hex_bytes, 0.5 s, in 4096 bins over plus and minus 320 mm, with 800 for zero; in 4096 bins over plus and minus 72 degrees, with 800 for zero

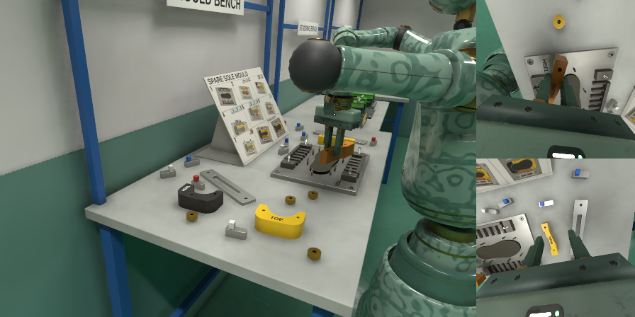R 360 224 1252, -12 99 6, 44 0 90, 48. L 269 300 837, 0 100 0, -70 0 72, 19. Base. Camera 409, 1 37 93, 100 -3 0

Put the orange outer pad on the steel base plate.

5F174B9E080274C7F58F25BD89782E8017FC63AFFF800800800
